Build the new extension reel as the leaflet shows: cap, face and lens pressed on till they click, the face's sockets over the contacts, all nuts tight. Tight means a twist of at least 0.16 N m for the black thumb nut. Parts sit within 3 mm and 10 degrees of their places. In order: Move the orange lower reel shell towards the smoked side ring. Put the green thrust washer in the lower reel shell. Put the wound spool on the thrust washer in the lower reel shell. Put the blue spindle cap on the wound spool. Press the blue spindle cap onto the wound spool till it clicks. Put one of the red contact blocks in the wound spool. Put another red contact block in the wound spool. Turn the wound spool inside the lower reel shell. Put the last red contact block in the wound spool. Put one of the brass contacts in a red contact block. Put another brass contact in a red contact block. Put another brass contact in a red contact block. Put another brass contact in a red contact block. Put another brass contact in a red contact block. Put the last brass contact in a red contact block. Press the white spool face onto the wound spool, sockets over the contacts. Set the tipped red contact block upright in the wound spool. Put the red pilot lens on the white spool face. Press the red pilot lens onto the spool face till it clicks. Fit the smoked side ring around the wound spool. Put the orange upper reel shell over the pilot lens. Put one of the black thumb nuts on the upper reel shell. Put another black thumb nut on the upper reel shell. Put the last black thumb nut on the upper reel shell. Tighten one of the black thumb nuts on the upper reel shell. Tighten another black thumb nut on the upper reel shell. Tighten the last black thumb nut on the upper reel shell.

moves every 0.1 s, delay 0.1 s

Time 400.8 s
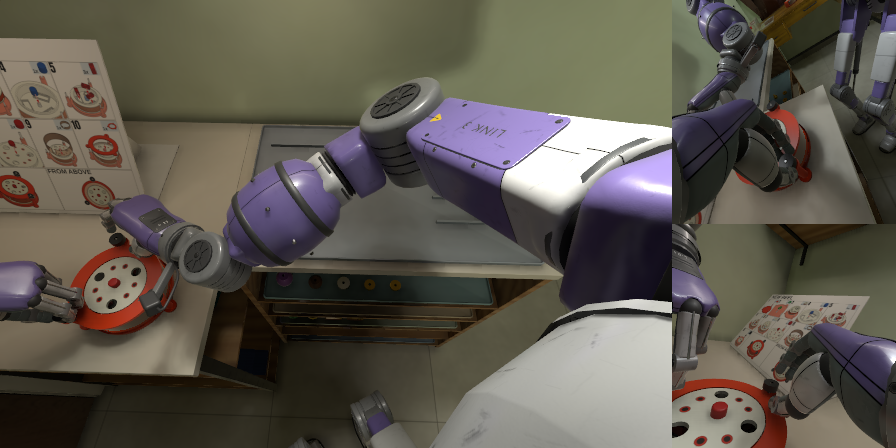C560 R412612307434574513448442563030t515525624i524570626m507570625r490540566e520562314 L396615277503600501400503493015t515469624i524439625m506439625r490457556e383536217 E471560

L500501502500557501500e514500549
L500501501499556501500
Rt495485501 L500500501499557501500
L500501502500557501500e512492531
L500501501500556501500
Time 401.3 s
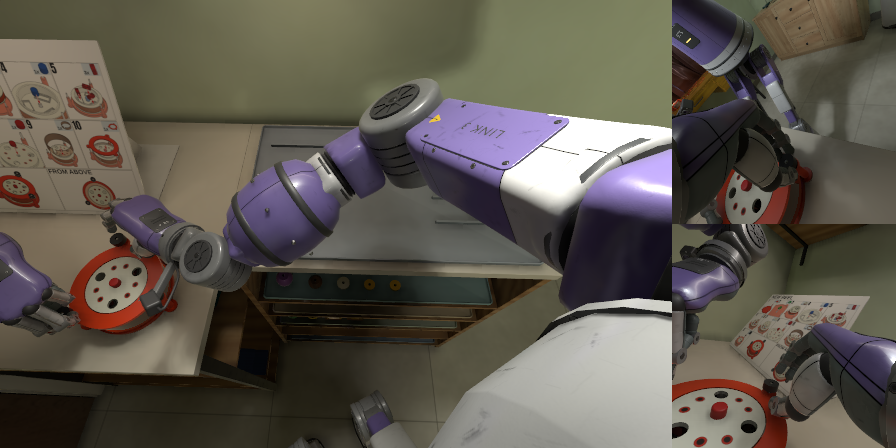C560 R412612308434574513448442563031t515524624i524570626m507570625r490540566e520563314 L396615277503600499440503580015t515469624i524439625m506439625r490457556e389536237 E471560

L500500501500552501500e507488517
L500500501500534501500
L500501501500514501500
Rt495486501 Lt499489496i499505498
Lt499489497
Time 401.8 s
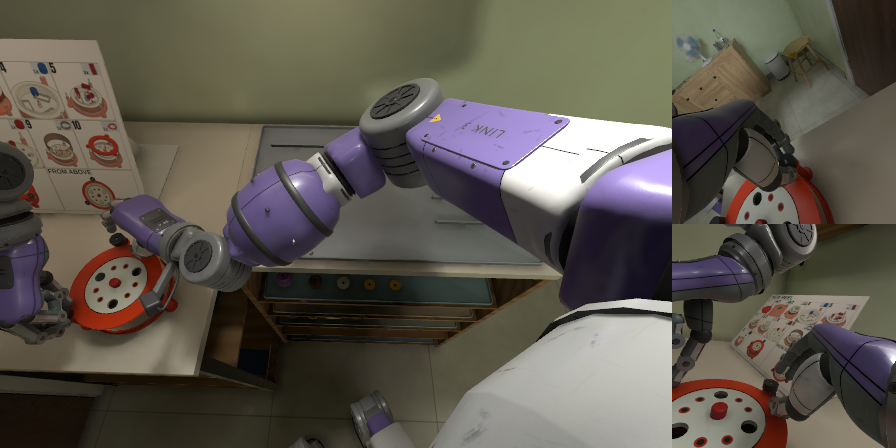C560 R412612308434574513448442563031t515524624i524570626m507570625r490540566e520562314 L397615277501600498496502600015t515469624i524439625m506439625r490457556e391532241 E471560

L499500501500501500500t499492498i499504499m500504498
L499500501500506500500t500497500i500501500m500501500
Rt495486502 L500500501500506500500t500501500i500499500m500499500
L499500500500485501500t500501500i500499500m500499500
L499499500500458500500t500502500i500499500m500499500e496506492
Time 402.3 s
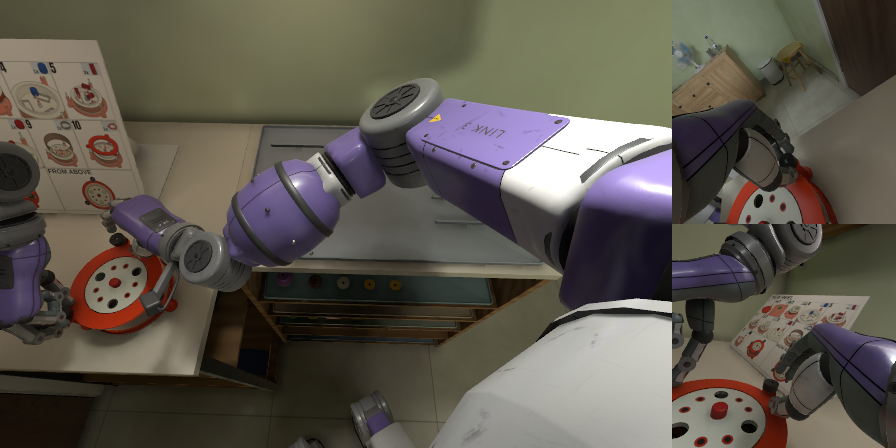C560 R412612308434574513448442563030t515525624i524570626m507570625r490540566e520562314 L397615277500600498494502600019t515470624i524436625m506437626r490457556e391532241 E471560

L498499500500442500500t500503500i500498500m500498500
L499500500500440500500t500504500i500496500m500496500
L499501499500439500500t500503500e487504469
L498501500500439500500m500497500r500501504
Rt495485500 L498500500500439500500i500499500r500501505e485498455
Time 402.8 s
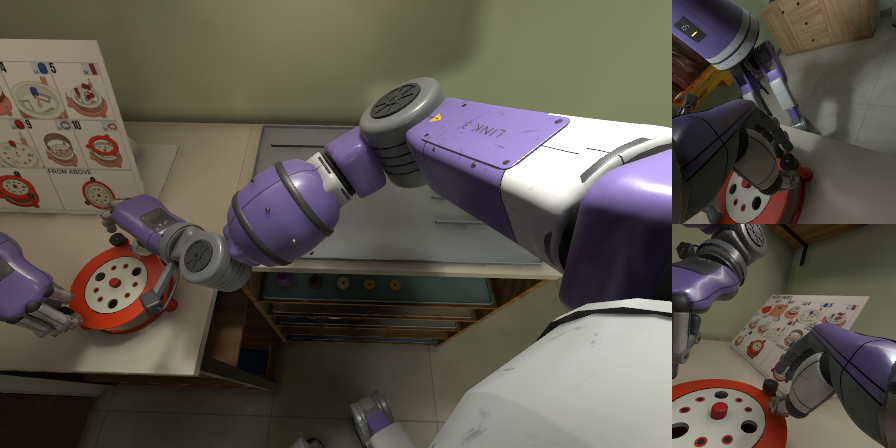C560 R412612308434574513448442563031t515525625i524570626m507570625r490540566e520562314 L396615277501600499410501544027t515474624i524433625m506432626r490457557e386535228 E471560

L499501499500439499500r500501505
Rt496484500 L499500499501439499500r500501505e488493443
L500500499501440500500r500501505
L500500499501441500500r500501504
L500500499501446500500e500489456
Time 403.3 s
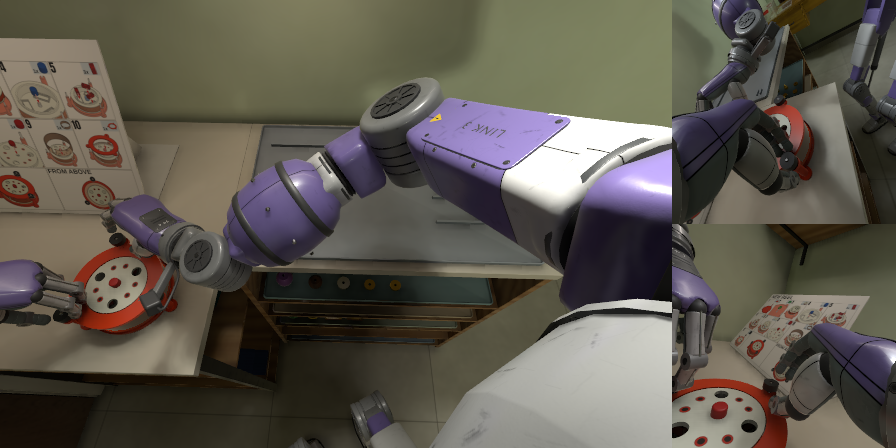C560 R412612308434574513448442563031t515524624i524570626m507570625r490540566e520562314 L396614277501600500418501443027t515474624i524432625m506432626r490459565e381532202 E471560

L500500500501455500500
L501499501501466500500
L502501500501474500500
Rt495485501 L501500500501476500500
L501500500500477499500
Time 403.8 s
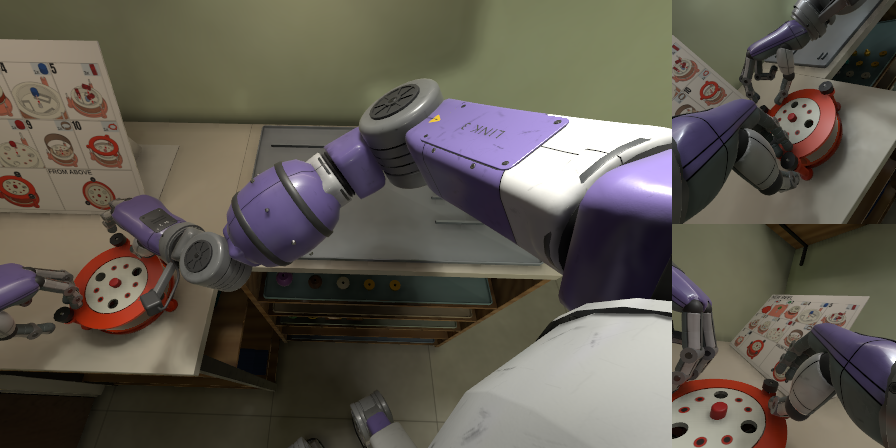C560 R412613308434574513448442563031t515524624i524570626m507570625r490540566e520563314 L396615277500600501465501406027t515474624i524432625m506432626r490460566e382528192 E471560

L501500500500476499500
Rt495486501 L501500501500476500500
L500500501500475500500
L499500501500474500500
L499500501500474500500
